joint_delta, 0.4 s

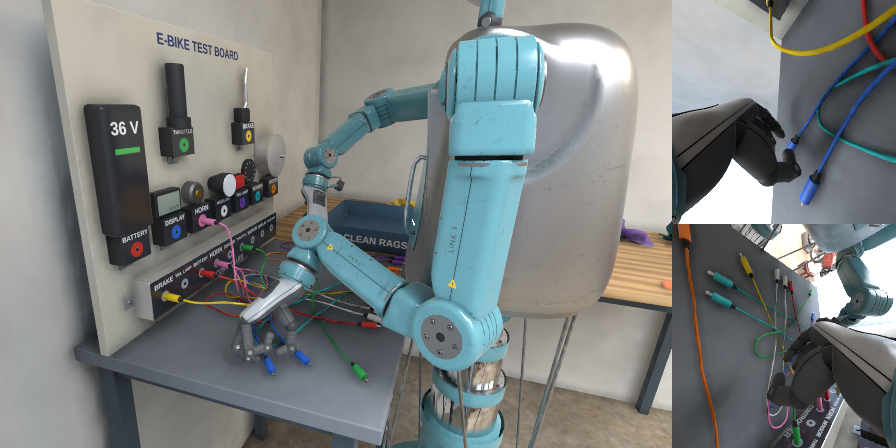R joints 90 42 -114 108 96 -35 -77, 417 -106 90, 40 7 -91, -55 81 -18, 12, tips 17 28 106, 18 66 108, 6 43 74. L joints 1 6 -27 113 -41 -106 49, 338 249 13, -26 29 -92, -75 -66 0, 12, tips 17 -28 106, 18 -65 108, 6 -43 74. Torso joints 335. Base. Camera 92 738 429, 26 -92 -30, -96 -29 4

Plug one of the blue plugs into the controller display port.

R500500500500500500500501t500500500i500500500m500500501 L497499501484502515512501t500500501i500500500m500500501
